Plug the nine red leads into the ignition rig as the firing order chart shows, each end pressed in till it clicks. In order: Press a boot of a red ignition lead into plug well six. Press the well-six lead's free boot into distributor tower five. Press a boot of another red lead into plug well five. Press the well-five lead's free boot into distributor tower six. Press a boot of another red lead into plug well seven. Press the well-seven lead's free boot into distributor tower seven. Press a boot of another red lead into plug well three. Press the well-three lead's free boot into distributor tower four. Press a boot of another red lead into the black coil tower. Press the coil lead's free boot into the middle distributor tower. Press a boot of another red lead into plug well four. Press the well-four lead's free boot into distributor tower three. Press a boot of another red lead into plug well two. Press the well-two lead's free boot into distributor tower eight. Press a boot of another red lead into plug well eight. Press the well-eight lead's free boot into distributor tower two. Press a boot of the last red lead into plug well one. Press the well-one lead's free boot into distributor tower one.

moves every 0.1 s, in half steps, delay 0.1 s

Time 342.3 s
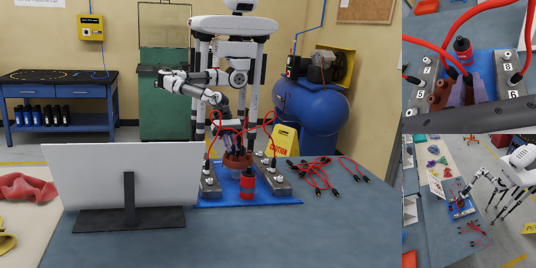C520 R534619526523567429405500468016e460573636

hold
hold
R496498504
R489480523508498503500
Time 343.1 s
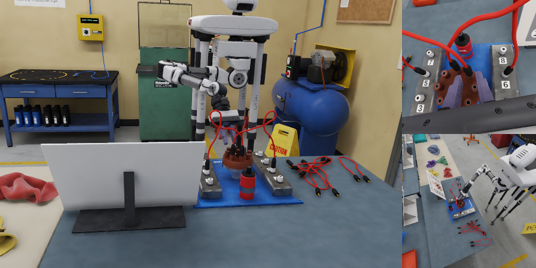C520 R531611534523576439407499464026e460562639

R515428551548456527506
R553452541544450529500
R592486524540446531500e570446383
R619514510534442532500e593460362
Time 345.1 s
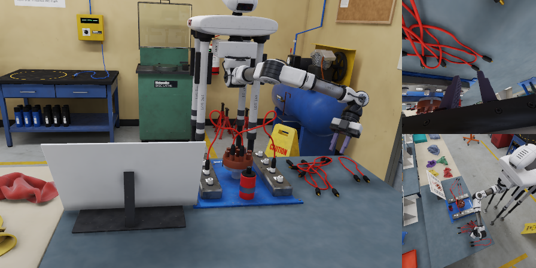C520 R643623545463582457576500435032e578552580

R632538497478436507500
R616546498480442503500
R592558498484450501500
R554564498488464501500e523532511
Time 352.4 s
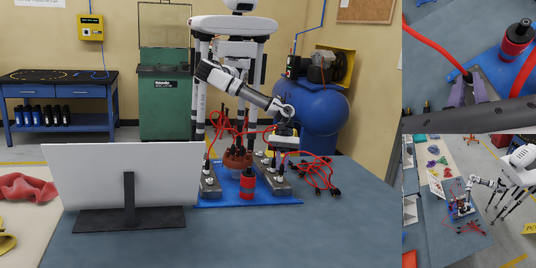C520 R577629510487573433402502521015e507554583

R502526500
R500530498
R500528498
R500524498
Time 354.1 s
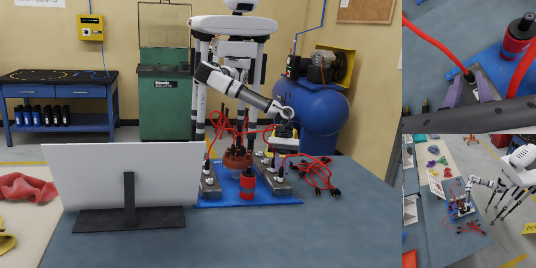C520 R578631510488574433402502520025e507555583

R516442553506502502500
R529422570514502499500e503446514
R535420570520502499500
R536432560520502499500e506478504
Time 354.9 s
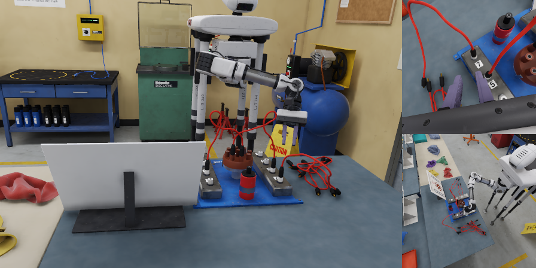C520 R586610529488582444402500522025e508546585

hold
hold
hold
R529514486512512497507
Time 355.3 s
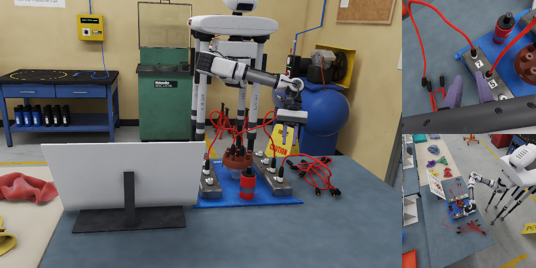C520 R587610529488582445402500522025e508546585

R562528472526524492500
R590540460537534488500
R597544455543540483500e625560454
R603544455545544477500e630560465
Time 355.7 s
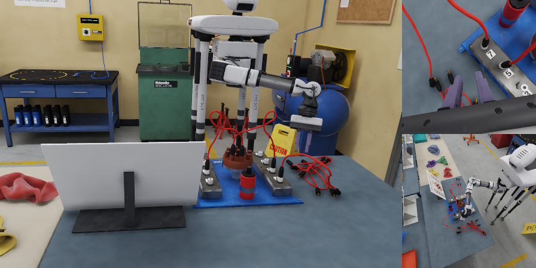C520 R600616522485592465408500539025e521553578

R603542455542544473500e631564477
R595540458538542471500e624558490
R588540462534538472500
R576544467528536472500
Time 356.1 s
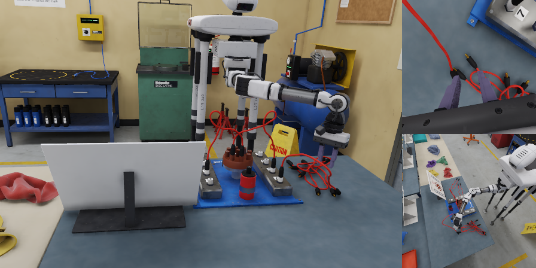C520 R620625514497600498424499565032e549565573

R560558474524534470500
R537566482518526475500
R515562489509516485500
R504544496
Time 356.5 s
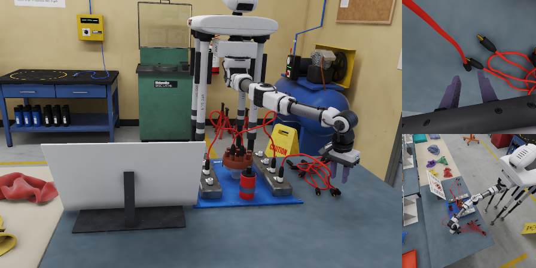C520 R631637509517598514440499580032e568576575

R500520498
R500504498
hold
hold
R498520500502498496500
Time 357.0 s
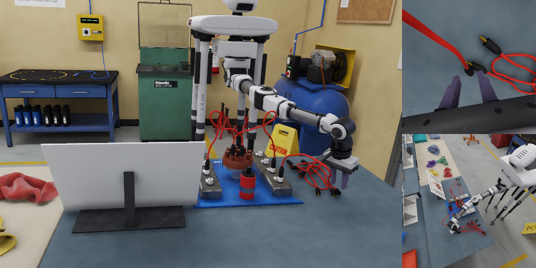C520 R631641509518598513441500581032e569579576

R498538500506494494500
R500542502
R504528504
R502514502
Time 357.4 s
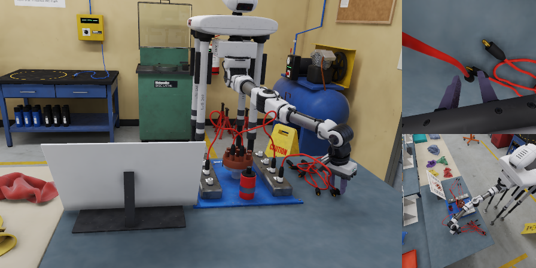C520 R631647509520597516439500579032e573582577

R500504500
R500500500
R500500500500500500468
hold
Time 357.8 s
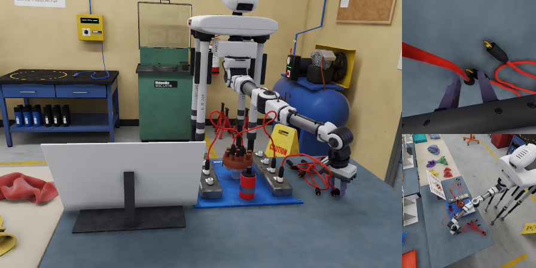C520 R631649509520597516439500579032e573583577

R500500500
hold
hold
hold
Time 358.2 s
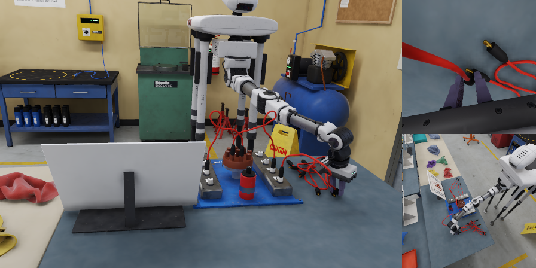C520 R631649509520597516439500579016e573583577

R500498500
R500486500
R500470500
R500452500
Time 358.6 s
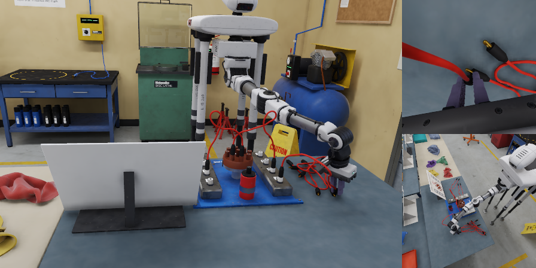C520 R631648509520597516439500579015e573583577

R500446500
R500460500
hold
hold
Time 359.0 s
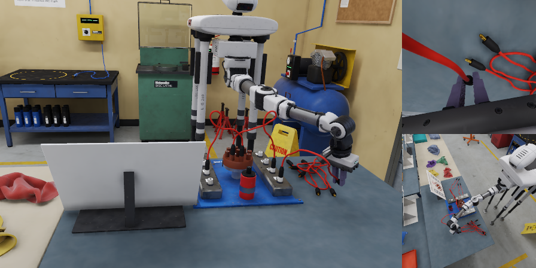C520 R631638509520597516439500579015e570579576

hold
hold
hold
hold
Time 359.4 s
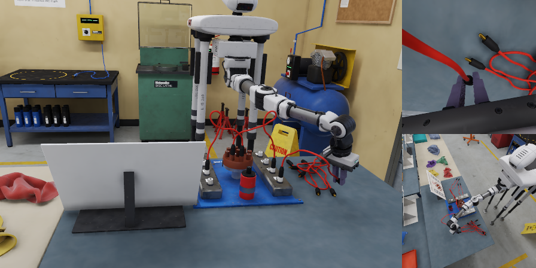C520 R631638510520597516439500579015e570579576

hold
R498494502
R489470513494494504500e451476485
R474444528489486511500e416462479
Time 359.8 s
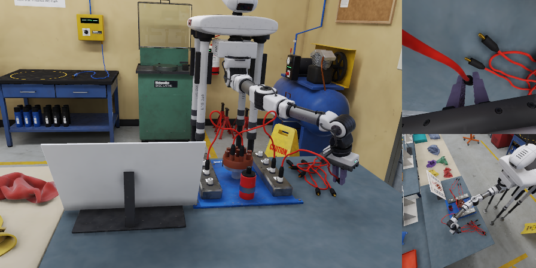C520 R631636510519597515438500578015e566577575

R457444547483478517500
R450458559479472521500
R442470566476468526500
R435468574472464526500e402450504
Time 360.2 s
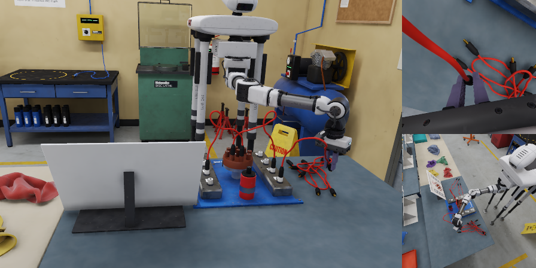C520 R623627520505600504426501567015e550571573

R423464579466462526500e397438513
R411460578464462524500e391432523
R400458569465464520500e390434533
R393454553471468516500e387440544
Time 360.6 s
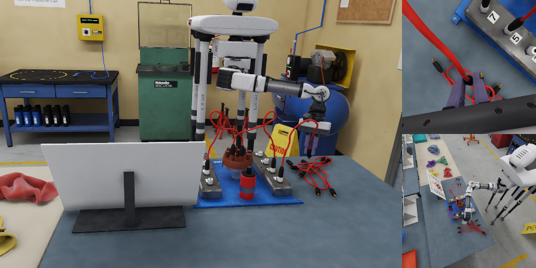C520 R606620535490597478411501545015e529559575

R386450538475474512500e385448554
R383448522481480509500e384454564
R380450510484484507500e388466571
R382450498488490505500e391476579
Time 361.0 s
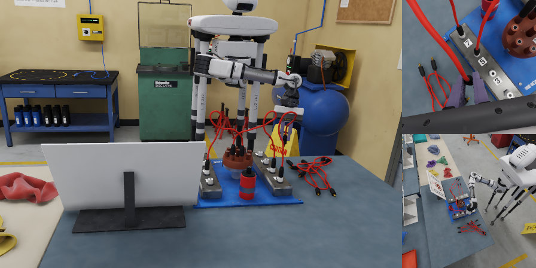C520 R583610542488591459404500528015e505548586

R379450490490492503500e401484585
R379456486492494503500e408492588
R379464482492494503500e414496592
R378482478490496503500e422508591
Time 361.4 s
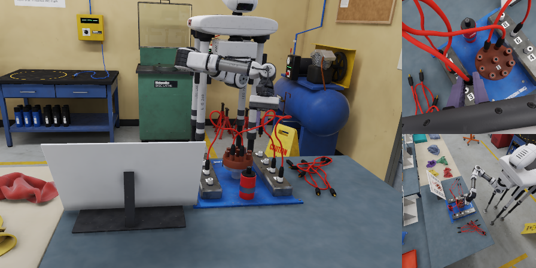C520 R555600540489587452402500522015e479545608

R380502474486496503500e432522587
R394528473486498503500e443534574
R414544476488500503500e458538555
R449552483492500501500e476536530
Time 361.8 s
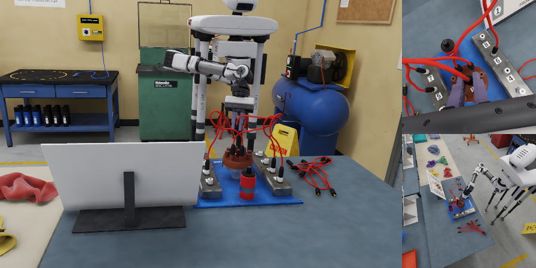C520 R534603535489583445402500520015e469549621

R475548492494500500500
R494530498
hold
hold
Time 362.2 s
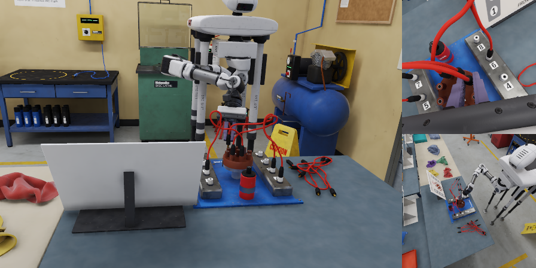C520 R529611534489581442402500520015e466555625

hold
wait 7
R498510498
R496518498500500502500
R496520498
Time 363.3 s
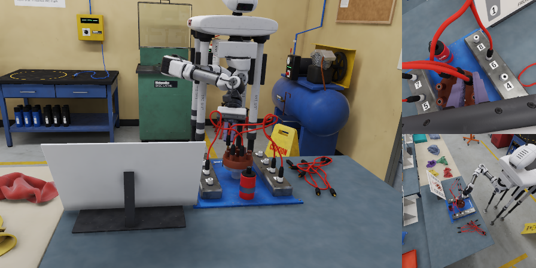C520 R529612534489581442402500520015e466555624

R498516500
R500518500
R502524500
R500532498e500510496
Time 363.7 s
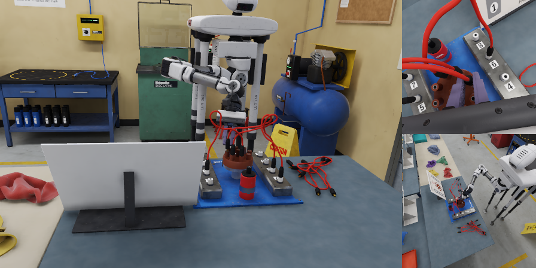C520 R529615533488581442402500520015e466558624

R498534496500500500500
R498528494
hold
R500510496
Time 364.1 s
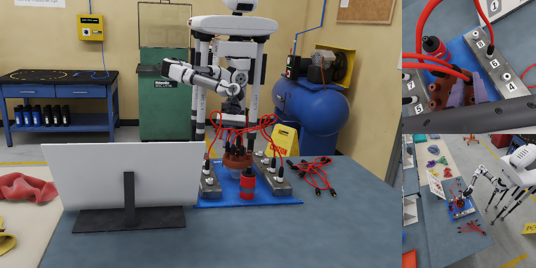C520 R529618534488580441402499520015e466559624

R500500500
R500498500
hold
hold
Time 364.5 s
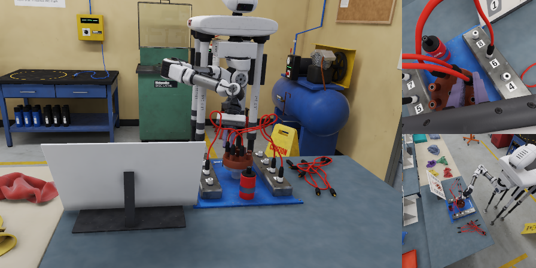C520 R529618533488581442402499520015e466559624

R500498500500500500510
hold
hold
hold
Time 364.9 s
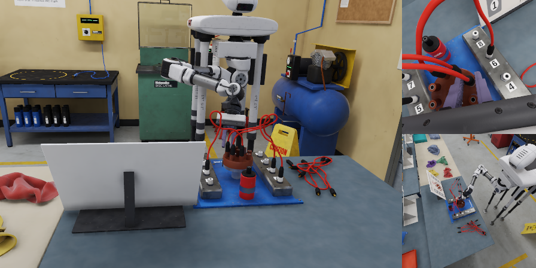C520 R529618533488581442402499520025e466559624

R501486510
R504462528502496500500
R509436549508482499500
R512418567518462499500
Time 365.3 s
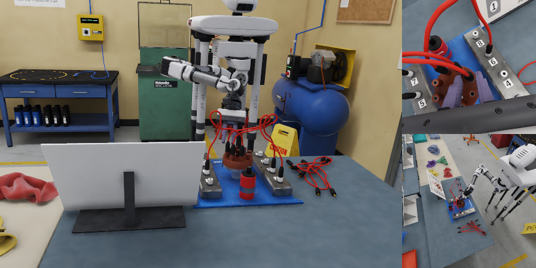C520 R530610539491582443401499515025e464555628

R515412575526448498500
R515416573530440502500
R521422569530436504506e498474528
R528426566531434508500e506474502
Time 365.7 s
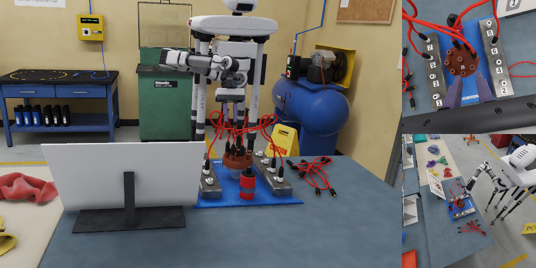C520 R533595552507590458402499480025e462549638

R545446547531434512500e519474461
R571480517529434514500e540478411
R587512484527434518500e558484378
R588534466523436521500e575494365
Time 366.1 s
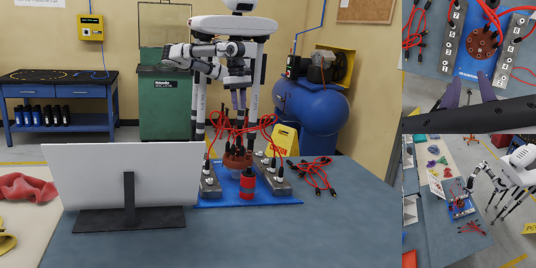C520 R544586560513598482422499438031e466544631

R585542458520436523500e587500368
R583544454516436525500e598502377
R583546454514436527500e609502389
R583546454510436529500e616504400
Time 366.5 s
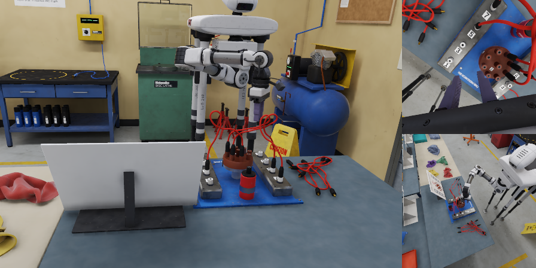C520 R562595551500600500458500409031e484543604

R583544454506436530500e621506414
R583544454502436530500e621510426
R583546454498438530500e620512440
R583546454494436530500e619510452
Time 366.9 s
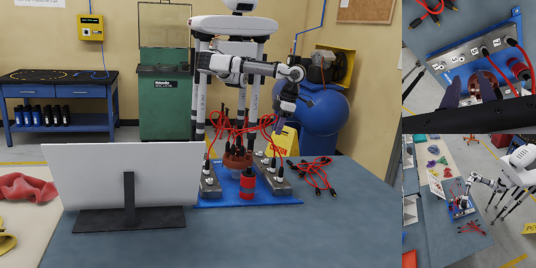C520 R581606540476597498508500400031e515545582

R583546454492436529500e614514462
R583544452488436527500e604514473
R583546452486436525500e597514482
R583546454482436525500
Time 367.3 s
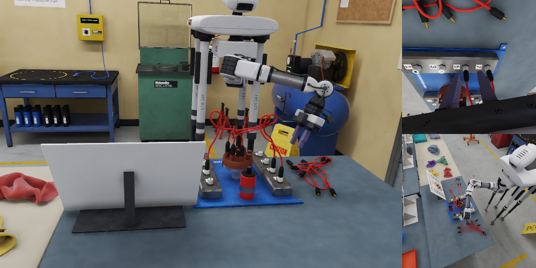C520 R596614532463591481547500412031e532548577

R585546454479436523500
R585546454477434520500
R583546452475434516500e554516498
R583548454473434514500
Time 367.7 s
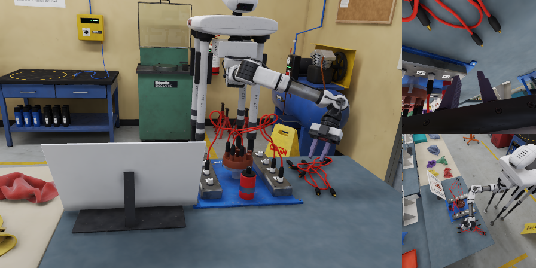C520 R614623523464580451581501441031e550552575

R575554459471438510500
R562566466472444506500
R541570477480454501500
R520566493488470501500e498528496
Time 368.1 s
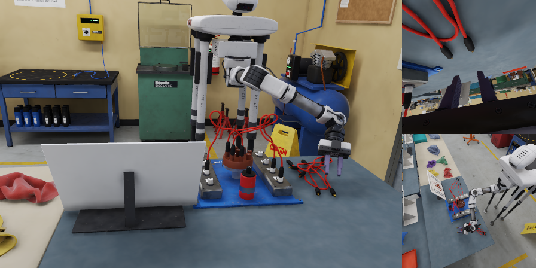C520 R628635515483566426598501479031e558557574

R504548500494484498500
R500524502
hold
hold
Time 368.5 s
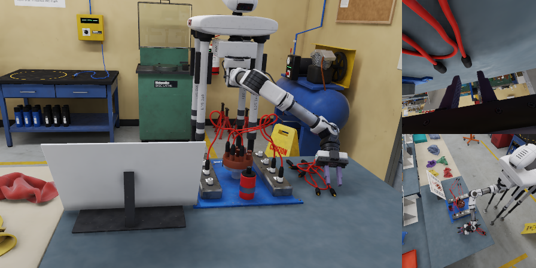C520 R630643514491562422599500489031e557562574

hold
R502520498496502500500
R504540496494504500500
R504544496
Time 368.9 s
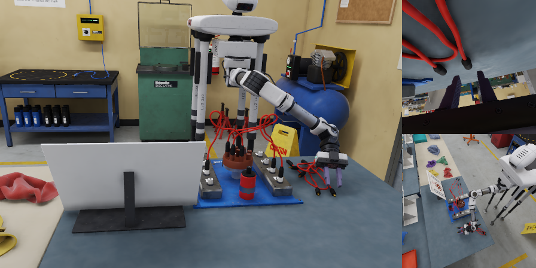C520 R630646514491561421599500488031e558563574

R500532494498500500468
hold
R500506500
hold
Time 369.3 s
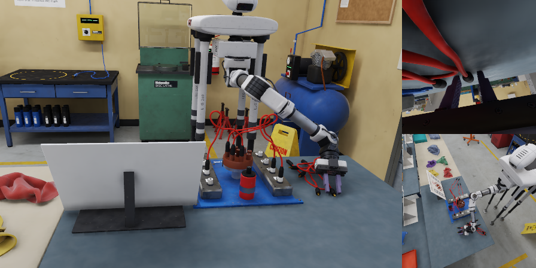C520 R630651513490560421599500488031e560568574

hold
hold
R498494500500502500500
R498462506504508500500
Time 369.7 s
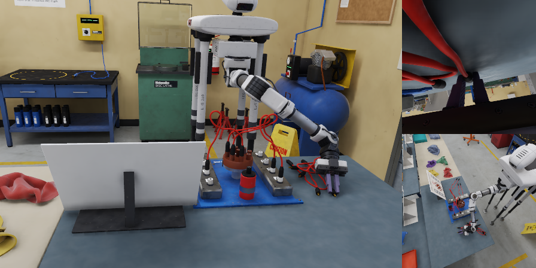C520 R630651513490560421599500488015e560568574

R501424514510516499500e500450504
R504412528520532495500e513448507
R507422544530548492500
R510436553535556488500
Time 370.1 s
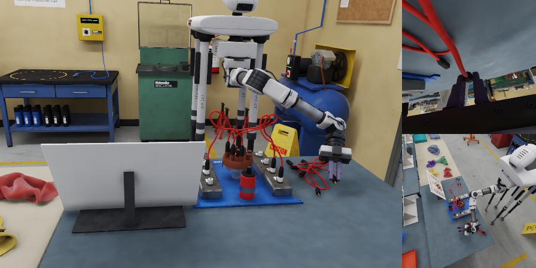C520 R630637517480568429596499472015e561561574

R508440556535560484500
R504438556533560480500
R504432554529560478500e508480505
R503422552526560474500
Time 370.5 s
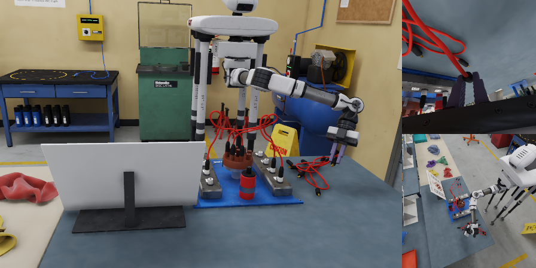C520 R632622530466587463573499432015e565557576

R504414554524560470500
R497406552522558468500
R497398552518558467500e456466499
R495388552516560465500e446458502
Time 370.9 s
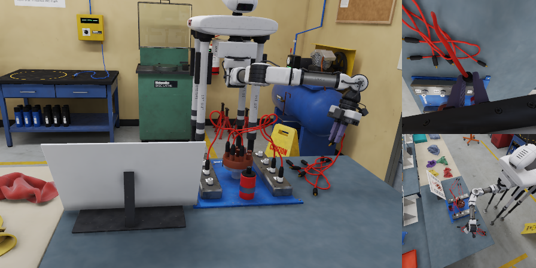C520 R632603541477597489539499408015e559552576

R495380552512560463500e438456504
R493376553507560461500e430460507
R495374552503558462500e429456513
R495374552499558462500e427452519
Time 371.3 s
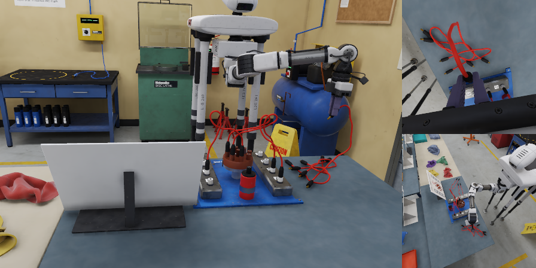C520 R631582551499600499503499400015e549545577

R495374552496558462500e429446525
R495374550494556464500e438446528
R495374546492550468500e459462523
R496376532493536478500e487466519
